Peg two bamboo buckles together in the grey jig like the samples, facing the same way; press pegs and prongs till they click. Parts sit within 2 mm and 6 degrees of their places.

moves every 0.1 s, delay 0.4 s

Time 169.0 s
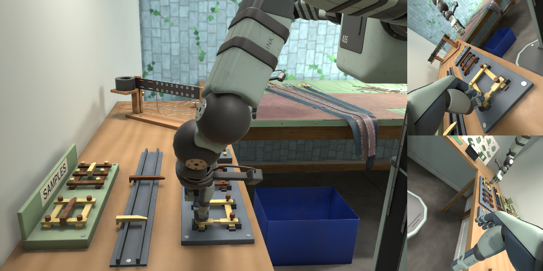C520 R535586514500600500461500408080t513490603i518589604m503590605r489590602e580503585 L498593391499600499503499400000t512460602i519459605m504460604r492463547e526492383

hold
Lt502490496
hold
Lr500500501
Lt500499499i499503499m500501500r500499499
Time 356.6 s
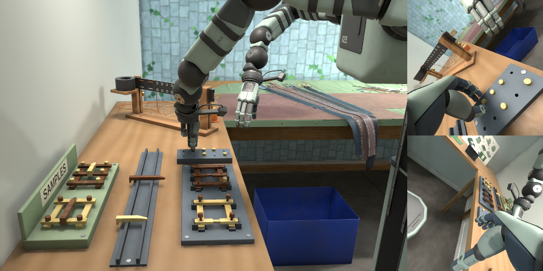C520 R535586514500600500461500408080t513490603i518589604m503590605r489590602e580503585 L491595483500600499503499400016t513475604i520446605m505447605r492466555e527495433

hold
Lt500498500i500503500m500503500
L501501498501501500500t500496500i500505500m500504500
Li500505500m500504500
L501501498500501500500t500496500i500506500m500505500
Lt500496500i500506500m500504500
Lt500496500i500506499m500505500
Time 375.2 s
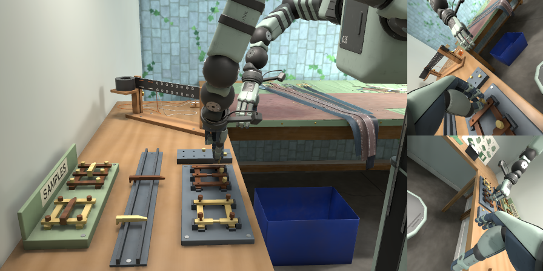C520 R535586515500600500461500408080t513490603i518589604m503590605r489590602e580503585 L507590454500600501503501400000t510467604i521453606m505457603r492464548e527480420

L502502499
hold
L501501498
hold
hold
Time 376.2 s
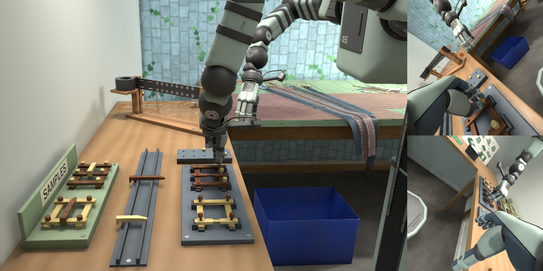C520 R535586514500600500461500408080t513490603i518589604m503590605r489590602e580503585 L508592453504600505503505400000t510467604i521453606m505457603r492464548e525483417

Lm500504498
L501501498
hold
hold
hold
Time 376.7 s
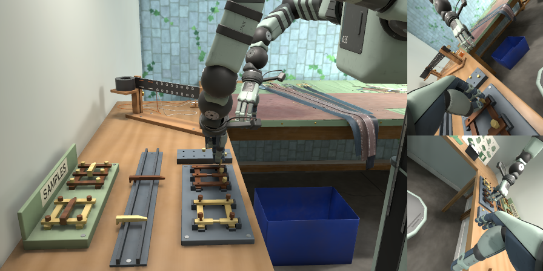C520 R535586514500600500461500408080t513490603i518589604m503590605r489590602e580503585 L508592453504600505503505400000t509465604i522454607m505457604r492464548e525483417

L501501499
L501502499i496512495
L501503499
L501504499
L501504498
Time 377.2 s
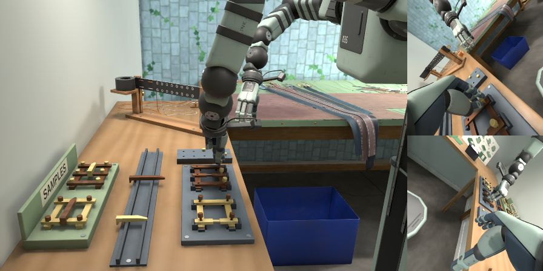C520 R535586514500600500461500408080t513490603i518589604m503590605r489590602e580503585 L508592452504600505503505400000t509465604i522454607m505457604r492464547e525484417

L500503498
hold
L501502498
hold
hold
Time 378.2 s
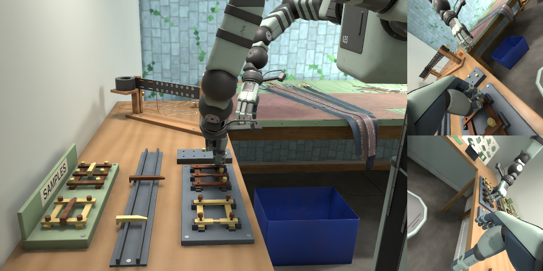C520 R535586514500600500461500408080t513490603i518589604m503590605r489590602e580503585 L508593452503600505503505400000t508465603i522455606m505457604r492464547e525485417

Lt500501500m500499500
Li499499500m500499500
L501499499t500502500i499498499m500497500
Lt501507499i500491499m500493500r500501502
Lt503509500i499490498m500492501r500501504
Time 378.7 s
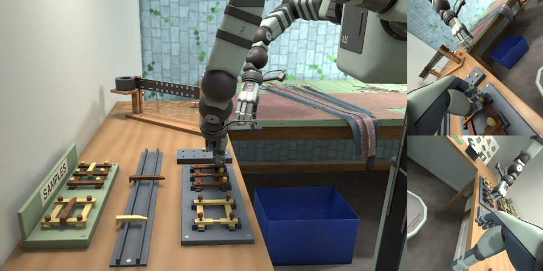C520 R535586514500600500461500408080t513490603i518589604m503590605r489590602e580503585 L508594452504600505503505400000t508466604i523453607m505456604r492464547e524485417

Lt503506501i498494499r500502505
Lt503503501i498500500r500501505
L501495499r500501504
L501491499r500500503
L500488502
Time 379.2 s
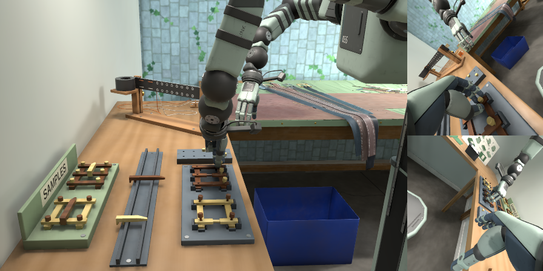C520 R535586514500600500461500408080t513490603i518589604m503590605r489590602e580503585 L508594452503600505503505400012t509472603i522446605m505450604r492465549e524485417

L499488507
L496491517499500501500
L492494527
L489497535498500501500
L489499540498500502500
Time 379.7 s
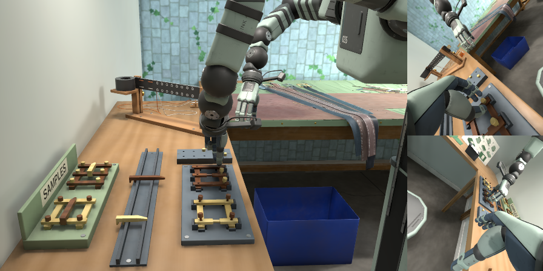C520 R535586514500600500461500408080t513490603i518589604m503590605r489590602e580503585 L508591452503600505504505400016t512475604i520446605m505447605r492466555e525482417

L489501540498500502500
L489503537
L491507530499500501500
L494509523499500502500
L496508514
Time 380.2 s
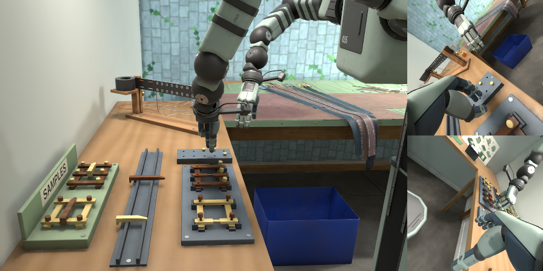C520 R535586515500600500461500408080t513490603i518589604m503590605r489590602e580503585 L503588468502600502503502400016t512475604i520446605m505447605r492466555e528482426

L499506506
L500503501
hold
hold
hold
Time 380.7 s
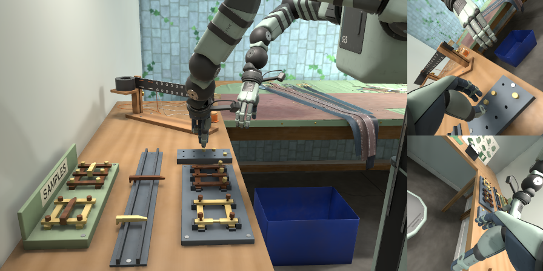C520 R535586515500600500461500408080t513490603i518589604m503590605r489590602e580503585 L498592483500600500503500400016t512475604i520446605m505447605r492466555e529488434

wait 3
L501500499
L501503498
L501506498
L501507498500499500500
L501506499
L501504499
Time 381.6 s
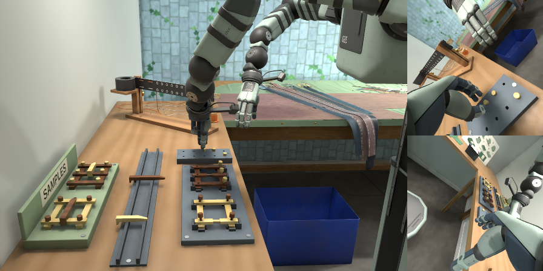C520 R535586514500600500461500408080t513490603i518589604m503590605r489590602e580503585 L498593483499600500503500400016t512475604i520446605m505447605r492466555e528489435

hold
L501500499
hold
hold
L501500499500501500500t500497500i500503500m500503500
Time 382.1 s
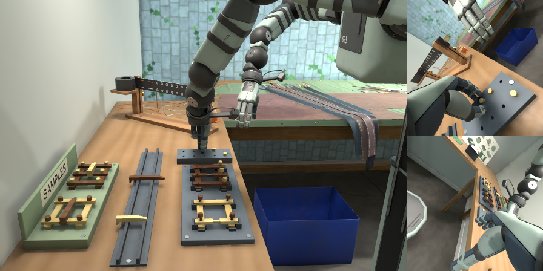C520 R535586514500600500461500408080t513490603i518589604m503590605r489590602e580503585 L498596483499600500504500400016t512475604i520446605m505447605r492466555e528492435

L501500499500502500500t500495500i500505500m500504500
L501501499500502500500i500505500m500505500
Lt500495500i500506500m500505500
Lt500494500i500506500m500505500
Lt500494500i500503500m500505500
Lt500498499i499500499m500505500
Lt500493497i499504498m500501499
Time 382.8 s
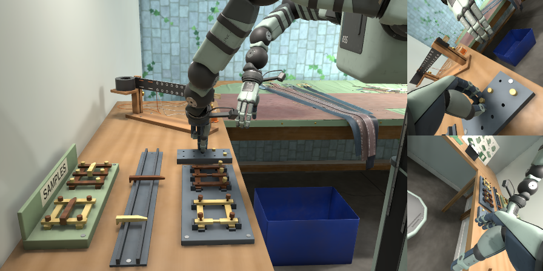C520 R535586514500600500461500408080t513490603i518589604m503590605r489590602e580503585 L498596483499600499502499400010t513473605i520450605m505451605r492466555e528493435

Lt501490496i498506498m500501498r500500498
hold
Lt501493498r500500497
L501500499
L501499499t502493498r500500498
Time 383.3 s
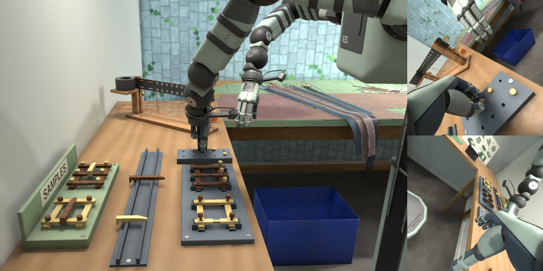C520 R535586514500600500461500408080t513490603i518589604m503590605r489590602e580503584 L498596483499600499502499400003t513471605i520453605m505457605r492466555e528493435

L501498499r500500498
L501494499
L501487499i499506498r500499498
L501481499
L501478497
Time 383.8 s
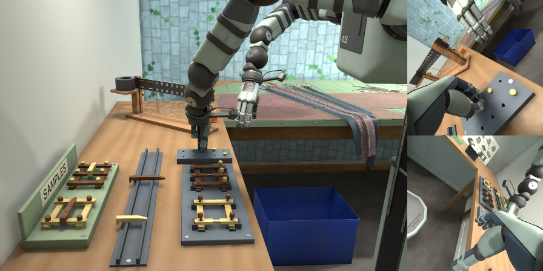C520 R535586514500600500461500408080t513490603i518589604m503590605r489590602e580503585 L498596483500600499502499400001t512469604i520453606m505457604r492466552e528493435

L501480490
L500485478r500499499
L499491467
L498495458
L499499453
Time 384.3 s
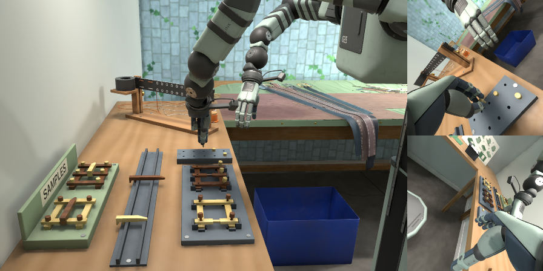C520 R535586514500600500461500408080t513490603i518589604m503590605r489590602e580503585 L498589483499600500502500400001t512469604i521453606m505457604r492465549e529486434

L499500452500499500500
L499500452
L498499452t503494498m500500501
L498500453
L499503454500499500500
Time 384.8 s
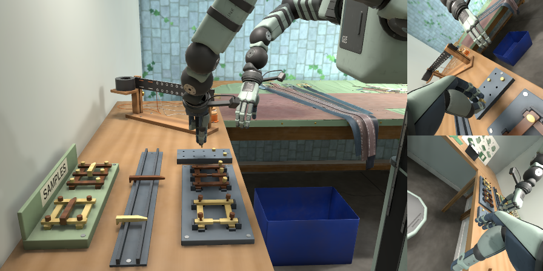C520 R535586514500600500461500408080t513490603i518589604m503590605r489590602e580503585 L497585465499600500502500400001t512468604i521453606m505457604r492464548e528480425

L500507459
L499509467
L500509478
L500507488i498507497m500500499
L501504495
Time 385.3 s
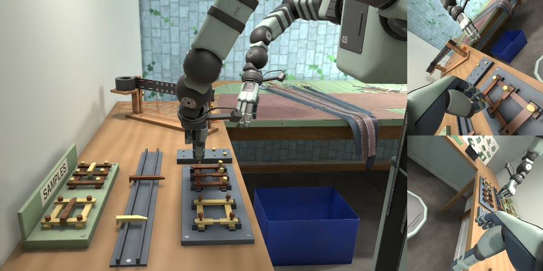C520 R535586514500600500461500408080t513490603i518589604m503590605r489590602e580503585 L496586440499600500503500400001t513468604i521453606m505456605r492464548e526480411

L501502498
hold
hold
hold
L501499499
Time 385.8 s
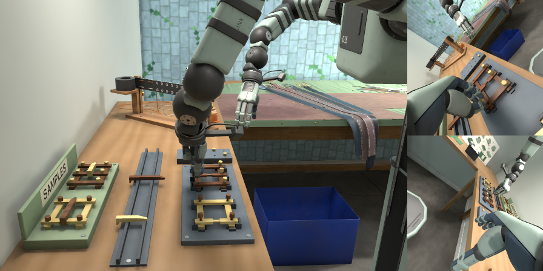C520 R535586514500600500461500408080t513490603i518589604m503590605r489590602e580503585 L495590430500600500504500400001t513469604i520453606m505456604r492464548e524484405

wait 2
Lt501493498i499505498m500501500
L501501499
L501502499
L501503499
L501502499
L501502499
L501502499
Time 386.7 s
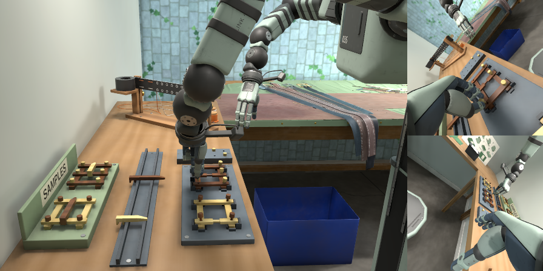C520 R535586514500600500461500408080t513490603i518589604m503590605r489590602e580503585 L495590430500600500504500400001t512468604i521453606m505456604r492464548e524484405

hold
L502501499
hold
hold
hold
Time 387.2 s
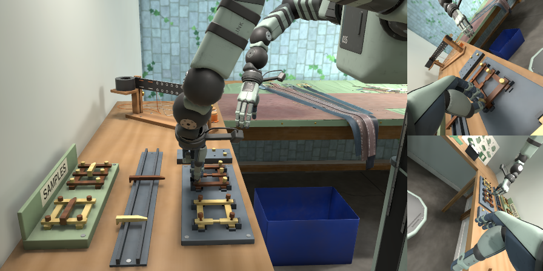C520 R535586514500600500461500408080t513490603i518589604m503590605r489590602e580503585 L495591430500600500504500400001t512468604i521453606m505456604r492464548e524485405

L501500498t502490497i498508498m500502499
Lt502486495i497510497m500504498
L501501498t502486495r500500499
L501501498i497511496m500504498
L501501497t503487495
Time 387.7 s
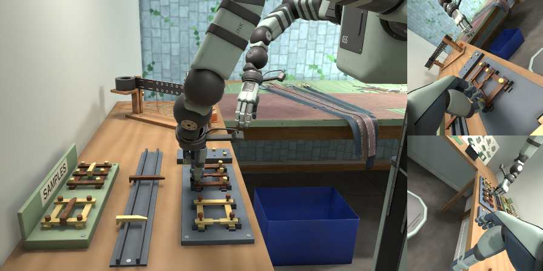C520 R535586514500600500461500408080t513490603i518589604m503590605r489590602e580503585 L495592430500600500504500400000t512468604i521453606m505457604r492464548e524486405

hold
hold
hold
L501501499
L501502499
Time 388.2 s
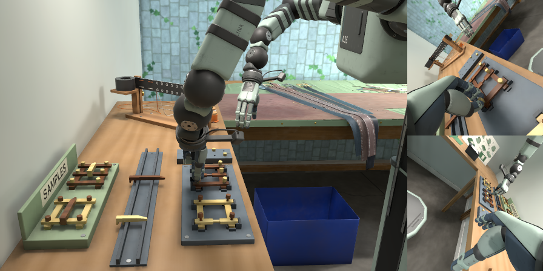C520 R535586514500600500461500408080t513490603i518589604m503590605r489590602e580503585 L495592429500600500504500400000t511465603i521452606m505458604r492464547e524486404

L501503499
L501504499
L501504498
L500503498
L501503498
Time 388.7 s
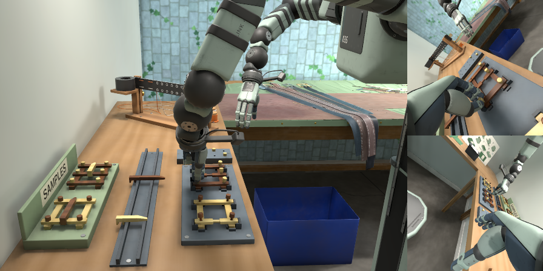C520 R535586514500600500461500408080t513490603i518589604m503590605r489590602e580503585 L495592429500600500504500400000t512465603i521452606m505458604r492464547e524486404

L501503498
hold
hold
Lt501493498i498506498m500502499
Lt500499500i500501500m500501500
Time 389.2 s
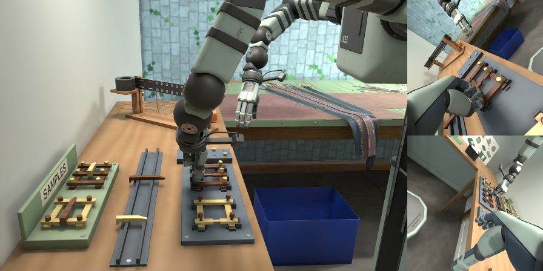C520 R535586514500600500461500408080t513490603i518589604m503590605r489590602e580503585 L495593429499600500504500400000t512465603i521452606m505458603r492464547e523487404

Lt500501500i500499500m500499500
hold
Lt500501500i499500500m500498500
Li499499499m500498500
Lt500504500i499496499m500494501
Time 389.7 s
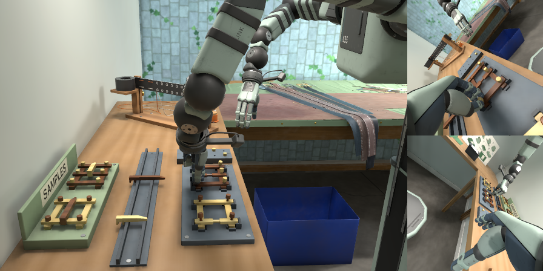C520 R535586515500600500461500408080t513490603i518589604m503590605r489590602e580503585 L495593429499600500504500400000t512466604i522451607m506458603r492464547e523487404

L501500499t500507500i499494498m500489501r500501504
Lm500487502r500502505
Lt501504501i499498499m500491502r500502505
L501497499t501502501i499501500m500498501r500501504
L501493499i499502501r500500503
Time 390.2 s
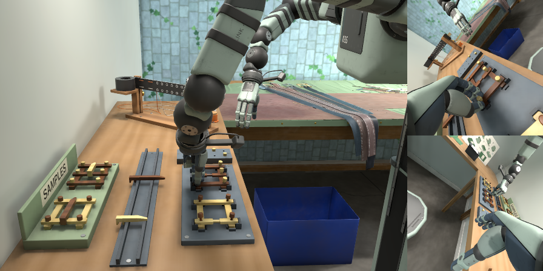C520 R535586514500600500461500408080t513490603i518589604m503590605r489590602e580503585 L495594429500600500504500400003t512468604i521448606m505456603r492464547e523487404

L501489501m500502500
L502488505i500502500
L503489513r500500501
L505492525
L508495536
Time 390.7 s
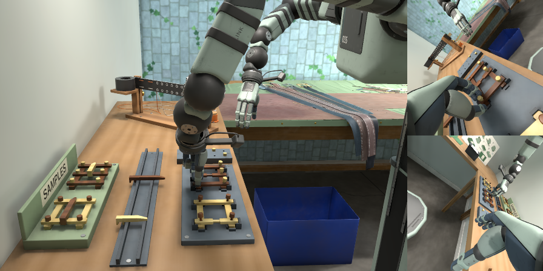C520 R535586514500600500461500408080t513490603i518589604m503590605r489590602e580503585 L495593428500600500504500400017t512474605i520445605m505445605r492467554e523486404

L509497544
L509499546
L509500546
L509499546
L509499545
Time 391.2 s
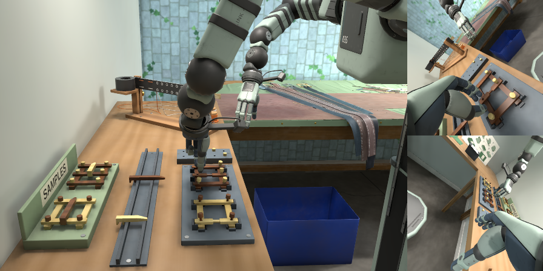C520 R535586514500600500461500408080t513490603i518589604m503590605r489590602e580503585 L497588439499600500504500400015t513474605i520447605m505446605r492466555e525481411

L509500545
L508502543
L508505538
L506508530
L505509520
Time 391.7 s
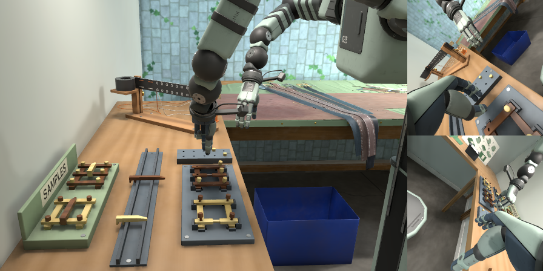C520 R535586514500600500461500408080t513490603i518589604m503590605r489590602e580503585 L501588464500600499504499400015t513474605i520447605m505446605r492466556e528481426

L503508510
L502505504
hold
hold
hold
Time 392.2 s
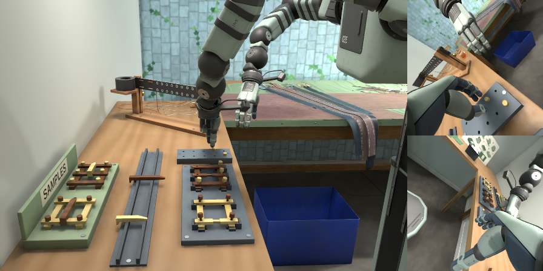C520 R535586515500600500461500408080t513490603i518589604m503590605r489590602e580503585 L505592482499600499504499400015t513474605i520447605m505446605r492466556e530485436

hold
L501499499
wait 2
L501501499
L501503498
L502506498501500499500
L501507498
L501506498
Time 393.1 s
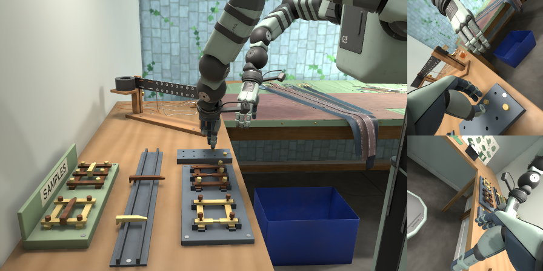C520 R535586514500600500461500408080t513490603i518589604m503590605r489590602e580503585 L505593483499600500504500400015t513474605i520447605m505446605r492466556e530486437

L501503499
hold
hold
L501501499500501500500t500496500i500503500m500503500
L501501499500502500500t500494500i500505500m500505500
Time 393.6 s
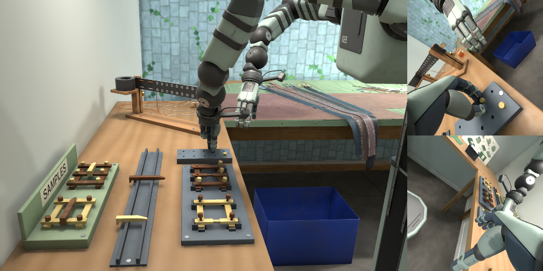C520 R535586514500600500461500408080t513490603i518589604m503590605r489590602e580503585 L505596483500600500504500400015t513474605i520447605m505446605r492466556e529489436

Li500505500m500505500
Lt500493499i500505500m500505500
L501501500500501500500t500493499i500505500m500505500
Lt500496499i500501500m500505500
Li500502499
Lt500493498i499504498m500501499r500500499
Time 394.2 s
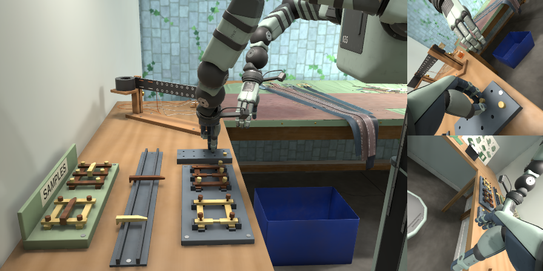C520 R535586514500600500461500408080t513490603i518589604m503590605r489590602e580503585 L505596483500600500502500400009t513472605i520451605m505450605r492466556e529490436

Lt501491497i499506498m500501498r500500497
Lt501491497
hold
Lr500500498
L502499498t503493498r500500498
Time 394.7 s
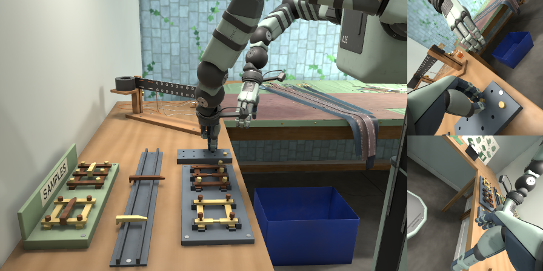C520 R535586514500600500461500408080t513490603i518589604m503590605r489590602e580503585 L505596483500600500501500400003t512470605i521452606m505456605r492466555e529490436

L502498498r500500498
L501494499i498506498r500500498
L501487499t503495499r500499498
L501481498t503496499m500500501
L500478497
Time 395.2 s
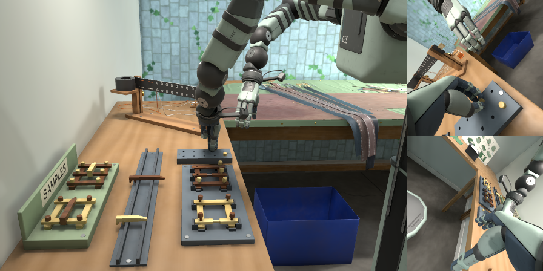C520 R535586514500600500461500408080t513490603i518589604m503590605r489590602e580503585 L505596483500600500501500400000t511468604i521453606m505456604r492466551e529490436

L499480491r500499500
L496485479t503495499r500500501
L493491468
L490496459500499501500
L490499454
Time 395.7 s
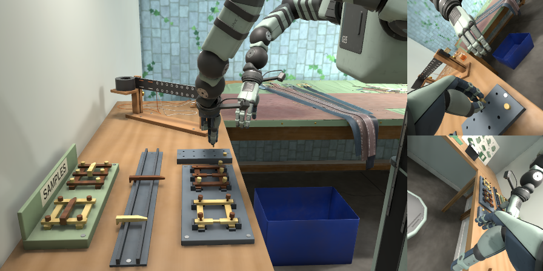C520 R535586515500600500461500408080t513490603i518589604m503590605r489590602e580503585 L505589483500600500501500400001t512468604i521452606m505457604r492465549e530484436

L490500452
L490501453
L490503455500499500500
L491506460
L493508468
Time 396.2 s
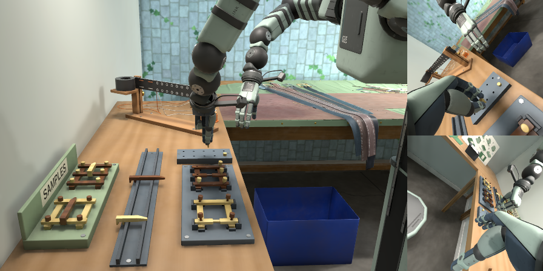C520 R535586514500600500461500408080t513490603i518589604m503590605r489590602e580503585 L500585466499600500503500400001t512468605i521452606m505457604r492465550e529479426

L495508478
L498507488
L500505495
hold
L501500499
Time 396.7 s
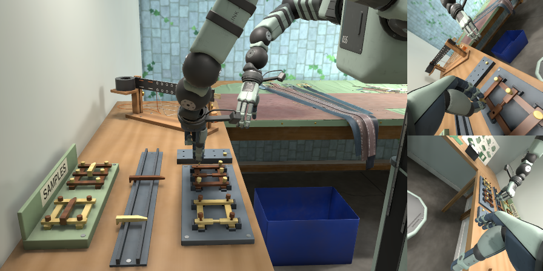C520 R535586514500600500461500408080t513490603i518589604m503590605r489590602e580503585 L495587444499600500503500400001t512468605i521452606m505457604r492465550e525482413

hold
hold
hold
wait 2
Lt501494498i499505499
L502501499
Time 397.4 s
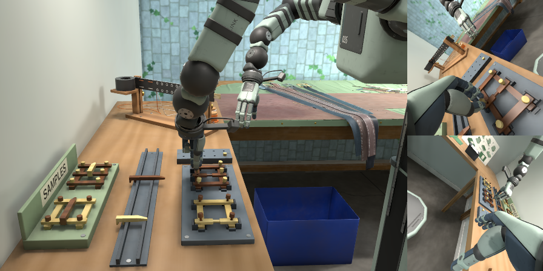C520 R535586514500600500461500408080t513490603i518589604m503590605r489590602e580503585 L494590441500600500503500400001t512468605i521452606m505457604r492465550e524484411

L502502498
hold
L501501499
L501502499
L501502499
L501501499
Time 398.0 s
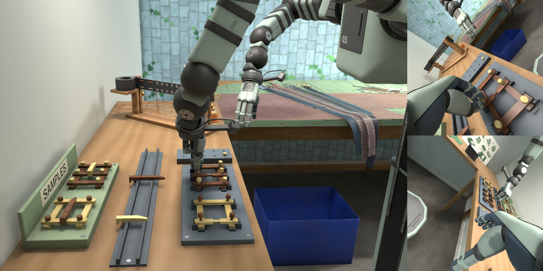C520 R535586514500600500461500408080t513490603i518589604m503590605r489590602e580503585 L494591441500600500503500400001t512467604i521452606m505456605r492465550e524485411

L502501499
hold
hold
hold
L501500498t502492497i498507497m500501498
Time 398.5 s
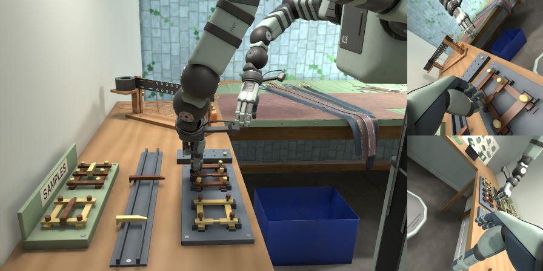C520 R535586514500600500461500408080t513490603i518589604m503590605r489590602e580503585 L494591441500600500503500400000t512467604i521452606m505456605r492465550e524485411

Lt502490496i498508497m500503498r499499499
L501501498t502489496r500499498
L501501498
Lr500499498
L501500498t503489497i497509497
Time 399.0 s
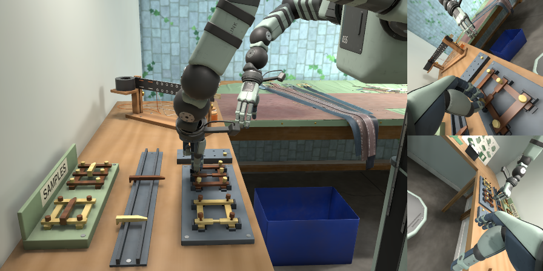C520 R535586514500600500461500408080t513490603i518589604m503590605r489590602e580503585 L495592441500600500503500400000t511467604i521452606m505456604r492465550e524485411

L501501498t503488496i497510496m499503499
Lt503487495i497511496
hold
hold
Lt504487495m500504498
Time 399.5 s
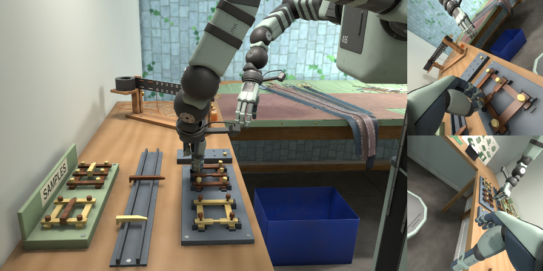C520 R535586514500600500461500408080t513490603i518589604m503590605r489590602e580503585 L495592440500600500503500400000t511465604i521452606m505458603r491464547e524486411

L500501498
L500502498
L501504499
L501504499
L500503498
